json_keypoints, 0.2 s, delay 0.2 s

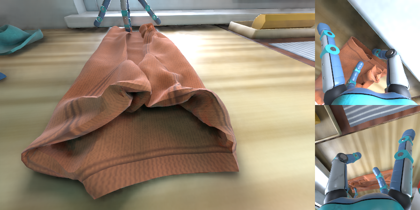R 397 -257 136, -1 0 -100, -49 87 1, 43, tips 0 -28 123, 90 0 114, 0 28 123, -96 0 108. L 594 20 20, -6 1 -100, 100 -2 -6, 33, tips 0 24 123, 92 0 112, 0 -23 123, -95 0 109. Base. Head -8 45. Camera 161 -11 96, 70 -10 -71, -14 -99 0
{"right": {"points": [397.9, -257.4, 255.7, 412.5, -284.3, 135.5, 381.6, -229.4, 136.0], "thumb": [0.0, -28.1, 123.5], "index": [90.1, 0.0, 113.7], "middle": [0.0, 28.3, 123.3], "ring": [-96.1, 0.0, 108.3]}, "left": {"points": [600.5, 19.5, 139.6, 620.2, 19.7, 18.2, 566.8, 20.6, 21.3], "thumb": [0.0, 23.6, 123.1], "index": [92.4, 0.0, 111.9], "middle": [0.0, -23.3, 122.9], "ring": [-95.4, 0.0, 109.3]}, "base": [0.0, 0.0, 0.000], "head": [-0.140, 0.785]}

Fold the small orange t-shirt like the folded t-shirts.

{"right": {"thumb": [0.0, -28.2, 123.5], "index": [93.2, 0.0, 111.0], "middle": [0.0, 28.4, 123.3], "ring": [-96.2, 0.0, 108.2]}, "left": {"points": [600.1, 18.8, 134.3, 619.9, 19.0, 12.9, 566.4, 19.9, 16.0], "thumb": [0.0, 23.5, 123.1], "index": [96.6, 0.0, 107.9], "middle": [0.0, -23.6, 123.0], "ring": [-97.2, 0.0, 108.4]}, "base": [0.2, 0.0, 0.000], "head": [-0.142, 0.783]}
